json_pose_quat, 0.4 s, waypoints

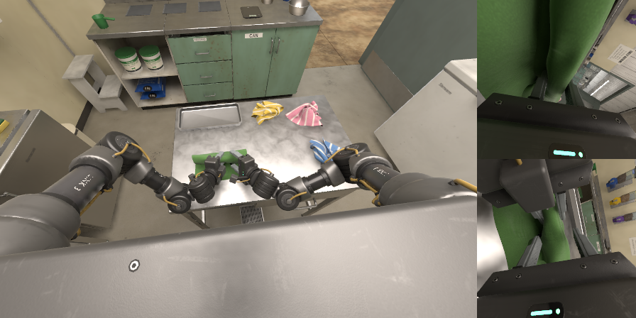R 474 -30 907, 79 46 -41, 47 -1 88, 62. L 498 21 891, 82 -35 -44, 47 -1 88, 32. Base. Head -7 60. Camera 116 -8 1536, 49 -6 -87, -12 -99 0
{"right": {"position": [0.474, -0.030, 0.907], "rotation": [0.210, 0.503, 0.673, 0.499], "gripper": 0.062}, "left": {"position": [0.498, 0.021, 0.891], "rotation": [0.465, 0.663, 0.530, 0.250], "gripper": 0.032}, "base": [0.000, 0.000, 0.000], "head": [-0.122, 1.050]}

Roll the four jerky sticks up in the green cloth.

{"right": {"position": [0.500, -0.016, 0.891], "rotation": [0.209, 0.503, 0.673, 0.499]}, "left": {"position": [0.498, 0.020, 0.892], "rotation": [0.465, 0.664, 0.530, 0.251], "gripper": 0.028}}
